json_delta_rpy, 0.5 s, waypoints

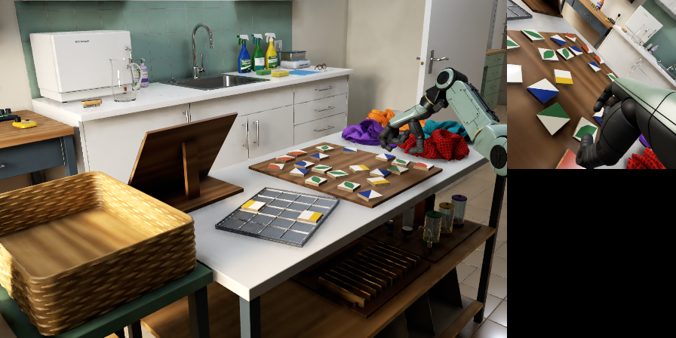R 562 -87 52, 0 1 -100, 89 46 0, 31, tips 22 21 130, 21 91 132, 8 52 89, -14 49 79. Base. Camera -402 1028 488, 82 -48 -32, -51 -86 -2

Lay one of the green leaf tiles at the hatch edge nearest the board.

{"arm": {"position": {"x": 2.7, "y": -7.9, "z": -12.6}, "rotation": {"roll": -0.2, "pitch": 0.1, "yaw": -0.6}, "thumb": {"thumb_x": -0.9, "thumb_y": -0.6, "thumb_z": 0.3}, "index": {"index_x": 0.0, "index_y": -0.6, "index_z": -0.5}, "middle": {"middle_x": 0.0, "middle_y": 0.0, "middle_z": 0.1}, "ring": {"ring_x": 0.0, "ring_y": -0.3, "ring_z": -0.6}}, "base": {"forward": 0.1, "left": 0.0, "turn_left": 0.0}}
